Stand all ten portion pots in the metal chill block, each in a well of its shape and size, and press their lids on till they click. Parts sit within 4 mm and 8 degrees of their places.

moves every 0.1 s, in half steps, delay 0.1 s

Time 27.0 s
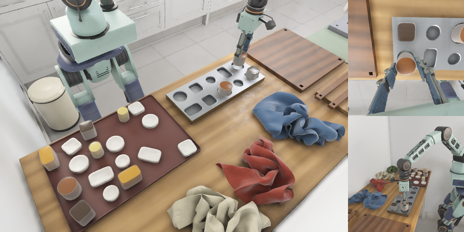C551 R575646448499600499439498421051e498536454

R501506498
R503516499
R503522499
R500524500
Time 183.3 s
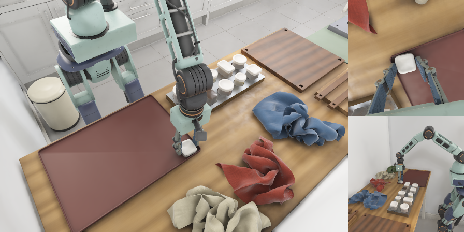C551 R515660347500600500414501449056e483536408

R501484498
R502470501
R501466503
R500486500
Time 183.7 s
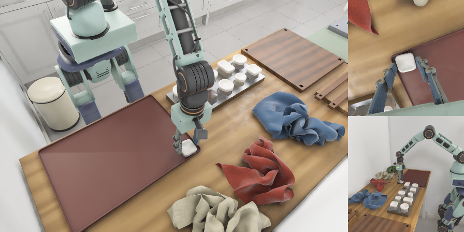C551 R515654347500600500414500449056e482533410

R498508499
R500510500
R500504500
hold
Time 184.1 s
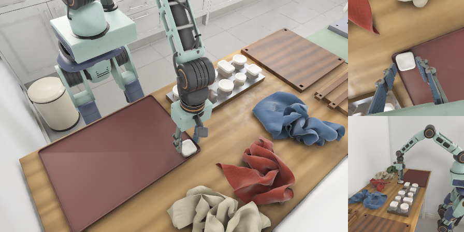C551 R515655347500600500414500449056e482534409

hold
R500506500
R500514500
R500522500
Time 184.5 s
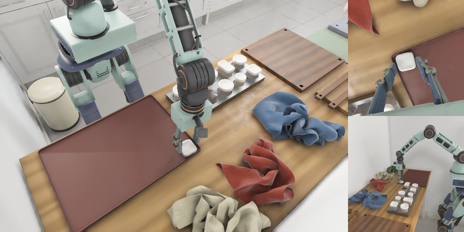C551 R515658347500600500414500449056e482535409

R500524500
R500516500
hold
hold
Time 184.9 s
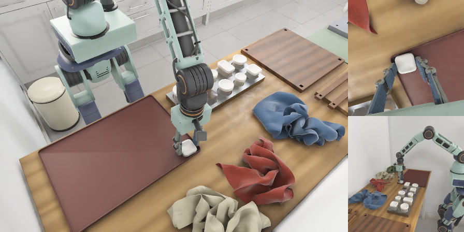C551 R515660347500600500414500449056e483536408

R500496500
R500484500
R502470501
R500466500500500500500
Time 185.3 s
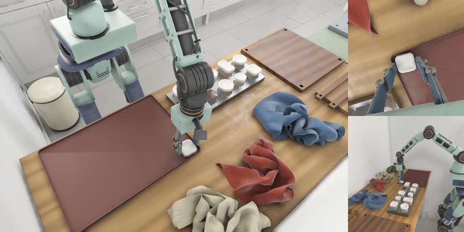C551 R515656347500600500414500449056e482534409

R500486500
R500508500
hold
R500504500
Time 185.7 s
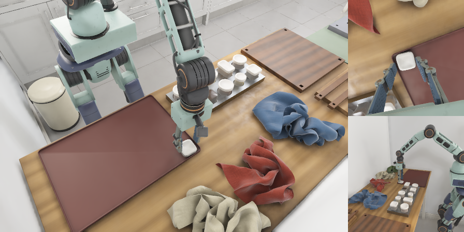C551 R515655347500600500414500449056e482534409

hold
hold
R500508500
R500514500
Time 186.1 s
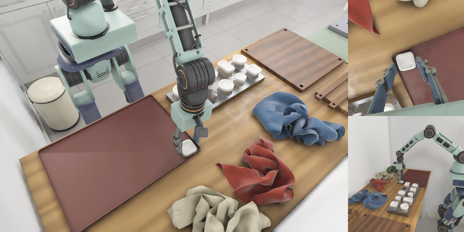C551 R515657347500600500414500449056e482534409

R501522498
R501524498
R500516500
hold
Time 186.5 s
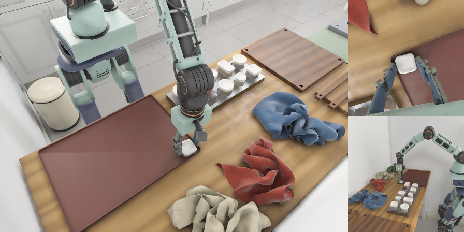C551 R515660346500600500414501449056e482536408

hold
R498506499501502503460
R498506499501502503460
R498506499499500502460
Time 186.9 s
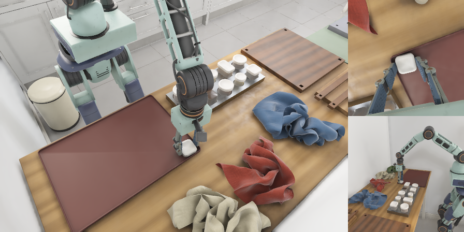C551 R516660347500600501414501450051e483537407

R496506498499500502490
R496506498499500502490
R496496500499500502490
R497486501
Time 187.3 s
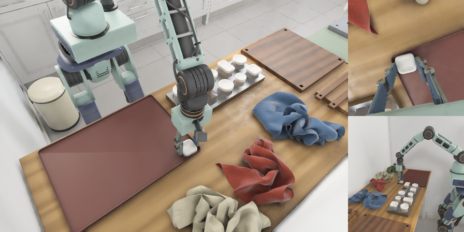C551 R515659346500600501414501450051e482536408

R501472503
R504460506500502500500
R506452514500516500500
R510452521500530500500
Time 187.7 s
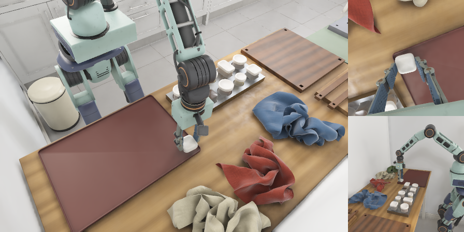C551 R516651348500600501411500454051e481532411

R514452529500538500500
R518458536500540500500
R520468541500538500500e511482546
R522474546502538501500
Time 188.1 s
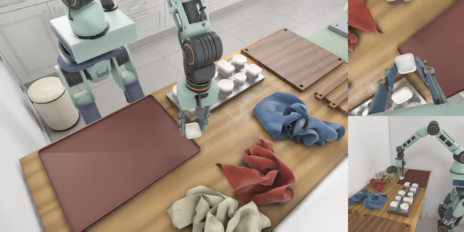C551 R520642357501600500401501485051e482526420

R522480549502538501500
R522486549500538500500
R523492552500536500500
R523496552500536500500
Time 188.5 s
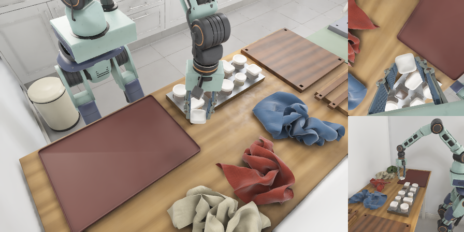C551 R525639368501600500401501514051e483523430

R524498550500538500500
R523500552500538500500
R525500553500538500500
R525502553502538501500
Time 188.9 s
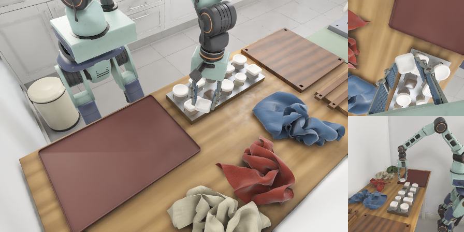C551 R530639378501600499408501539051e485522439

R523504552502536501500
R523504552500536500500
R523504552500538500500
R524506550500538500500
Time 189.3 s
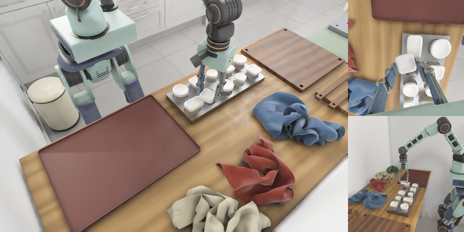C551 R536640391500600499425500567051e487523448

R520512541500538500500
R515514532500534500500e514512534
R508518520500522500500
R504518506
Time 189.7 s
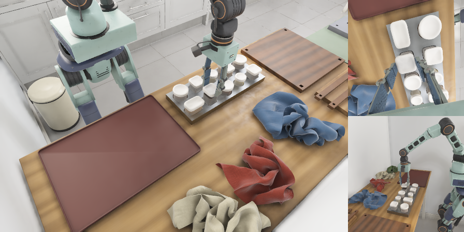C551 R538643397499600499441501580051e490525454

R500512500
R498504499
hold
hold
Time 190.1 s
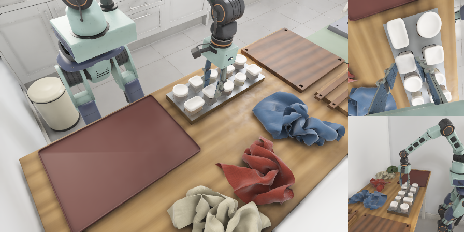C551 R538644397500600499440501580051e491526454

R500508500
R499514502
R499518502
R500516500
R498510499
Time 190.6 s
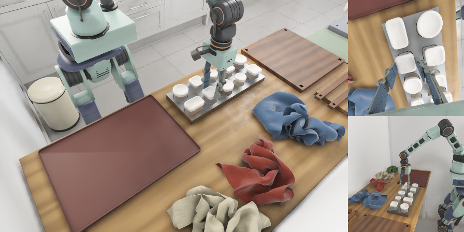C551 R538647397500600499440501580051e492527453

hold
R500500500
hold
R500500500502500501510
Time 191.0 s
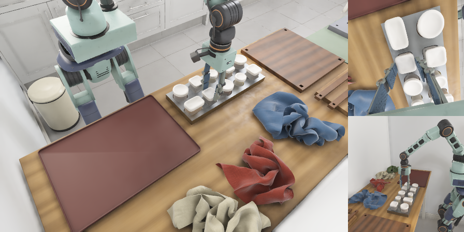C551 R538648397500600499440501580051e492527453

hold
R500500500500500500500
hold
R500498500
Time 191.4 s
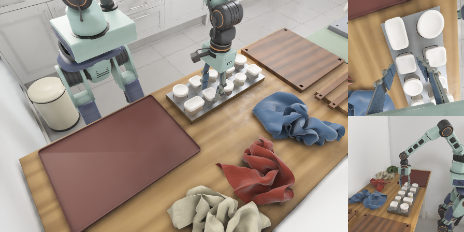C551 R538648397500600499440500580061e492528453

R500486500
R500476500
R500482500
hold
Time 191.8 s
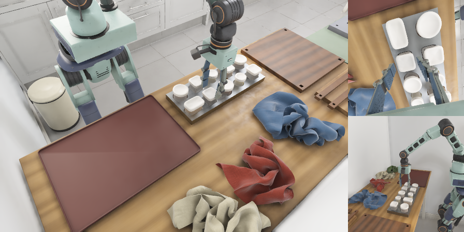C551 R538644397500600499440500580061e491526454

hold
R500500500500500500460
R500500500500500500460
R500500500500500500460
R500500500500500500460
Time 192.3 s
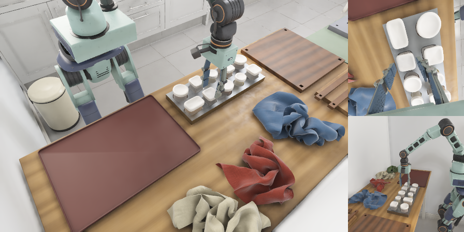C551 R538644397500600499440500580041e491526454

R500500500500500500460
hold
hold
hold
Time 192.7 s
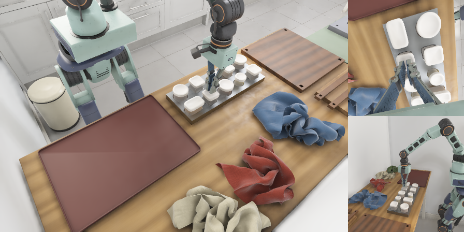C551 R538644397500600499440500580000e491526454

R500502500
R502514501
R504528500
R503532499
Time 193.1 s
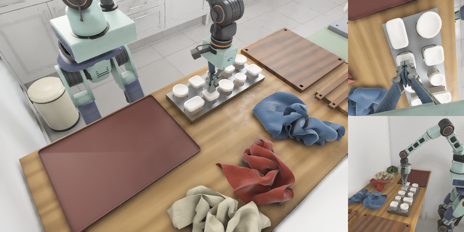C551 R538647397499600499440500580000e492528453

R501530498
R500530500
R500526500
R500504500
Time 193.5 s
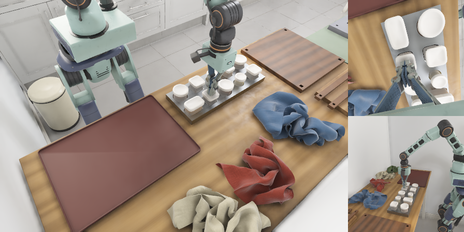C551 R538648397500600499440501580000e493528453

R496480496501498503500
R470474476499484502500
R441482457500468500500
R428498446500462500500
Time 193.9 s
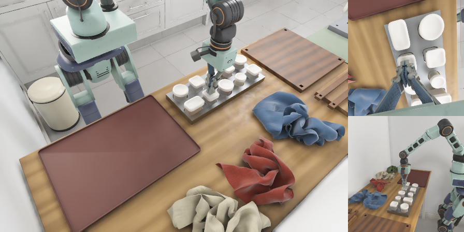C551 R534645394499600499434500575000e488524449

R434508449500464500500
R459514471500478500500
R487522491
R500528500
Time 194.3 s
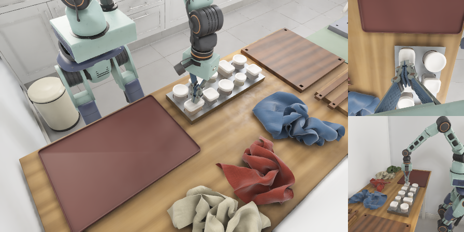C551 R523647385500600499419500559000e486522443

R502528501
R501532503
R501526503
R501504503501500503500e504506509
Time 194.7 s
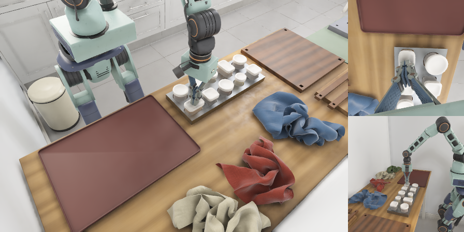C551 R523648385501600499419501559000e486522442

R496480507501498503500
R479474534499484502500
R455482558500470500500
R446498572500462500500
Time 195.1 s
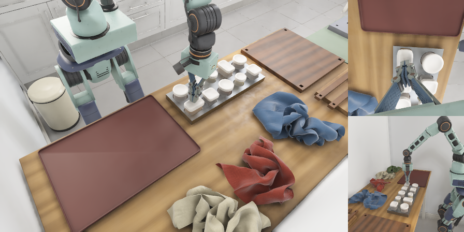C551 R519645390500600499415500552000e480517447

R448506568500464500500
R470514543501478503500
R491522513
R500530500
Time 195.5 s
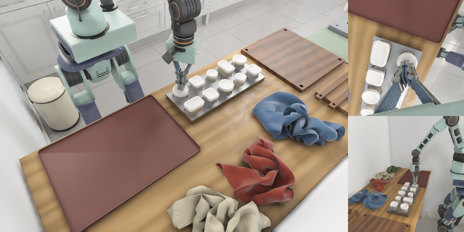C551 R511647401500600499406500533000e475512449

R500530500
R500530500
R500526500
R500504500
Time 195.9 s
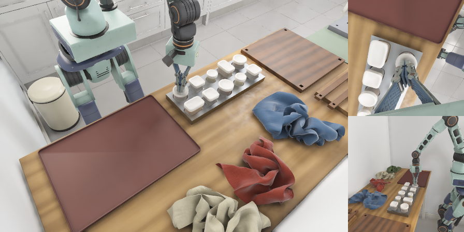C551 R511648401500600499406500533000e476513448

R504480504500498500500
R532474525500484500500
R558482545500470500500
R574500553499462502500
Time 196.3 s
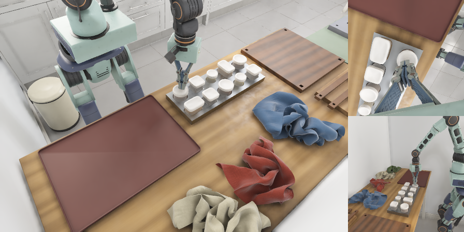C551 R517644407500600499402500521000e474512451

R569508550500464500500
R542514532500478500500
R515522510
R501528498501500498500e519514498
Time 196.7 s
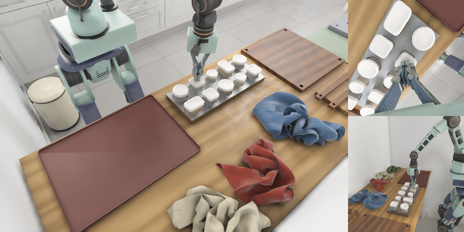C551 R527647414499600498400499504000e479515454

R498530499
R498530499
R498526499
R498502499
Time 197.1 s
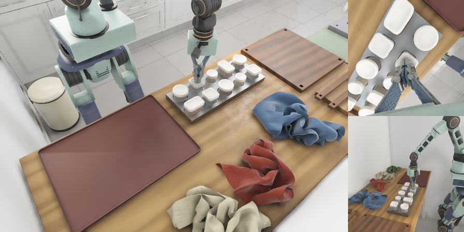C551 R527648413501600499400501504000e480516454

R498480499
R498476499
R497484501
hold
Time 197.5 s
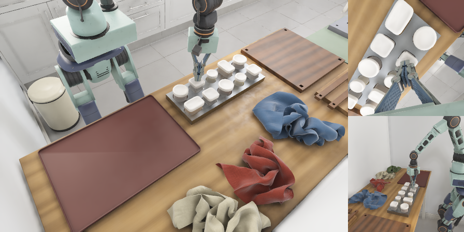C551 R527645413500600499400500504000e478514455

hold
R531498522500484500500
R563498545502466501500
R576502554501462503500
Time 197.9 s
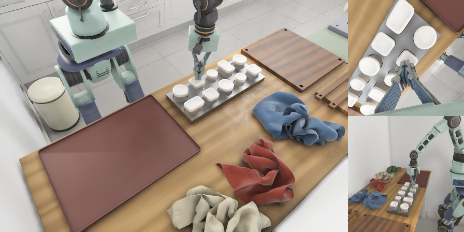C551 R533644418500600499400500492000e480516456

R570508548500464500500
R543516530500478500500
R514524512500492500500
R502528501
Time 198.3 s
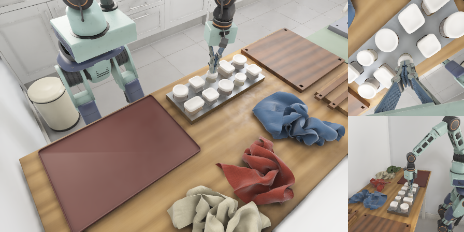C551 R543648425498600499403498475000e486521458

R498528499
R498532499
R498526499
R498504499
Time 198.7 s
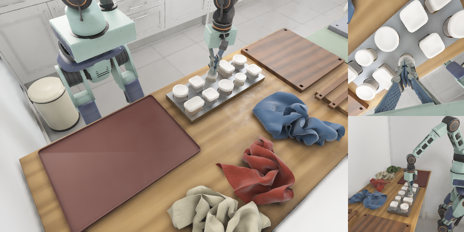C551 R543648425500600499403500475000e486521457

R504480502500498500500
R530474521500484500500
R556480544502470501500
R570500553501470503500
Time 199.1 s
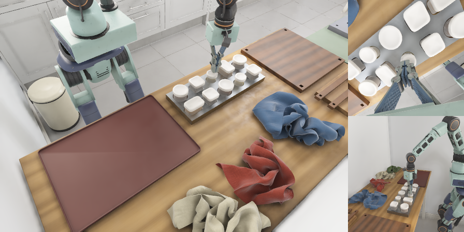C551 R547644428500600499406499467000e486521458

R568510552500476500500e534538521
R540516531500488500500
R513522511
R501528498501500498500
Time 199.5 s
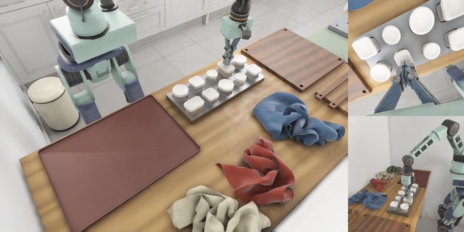C551 R559647437498600499411498454000e492528462

R498530499
R500532500
R498528499
R498504499
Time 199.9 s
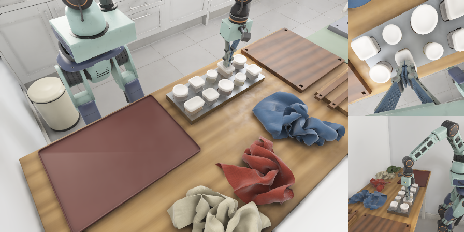C551 R559648437499600500412499453000e492528461

R505480503
R531474522
R559480543
R573502554
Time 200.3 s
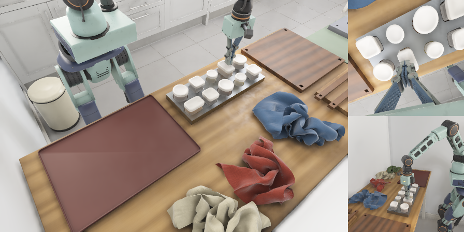C551 R566644442499600500412499453000e494530463

R572510549
R543516530
R514522512
R500526500
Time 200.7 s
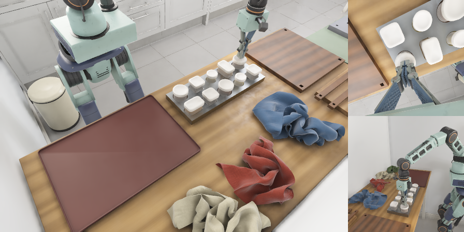C551 R576648449498600499411498454000e500539465

R498528499
R498532499
R499528497
R499504497
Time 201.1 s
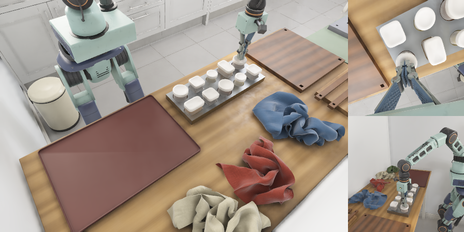C551 R576648449500600499411499454000e500539465

R504480493
R521474468
R541482440
R551502425
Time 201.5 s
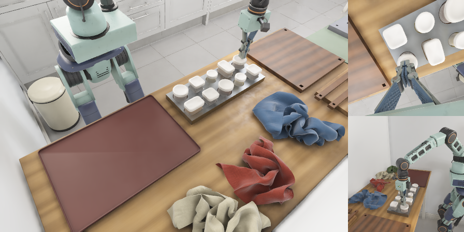C551 R579644444499600499411499454000e502542461

R550510431
R529516459
R510522485
R502528501
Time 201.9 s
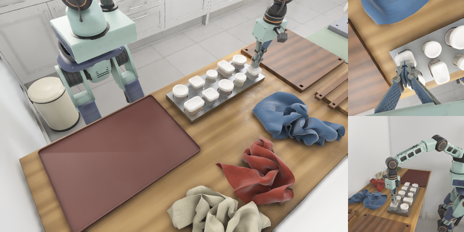C551 R587647432498600500411498454000e507552453

R499528502
R499532502
R499528502
R500504500
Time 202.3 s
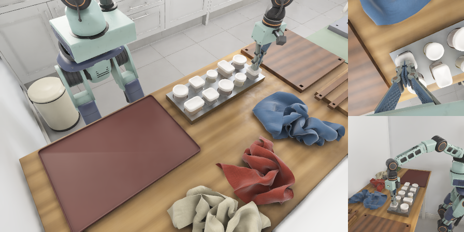C551 R587648432500600499411499454000e507552454

R500480500
R499476502
R497484501
R500498500
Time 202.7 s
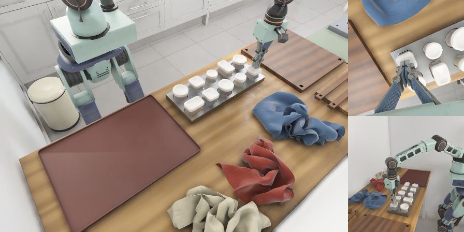C551 R587645432499600499411499454000e506550454

hold
R496498496e499496506
R470498476
R442498455
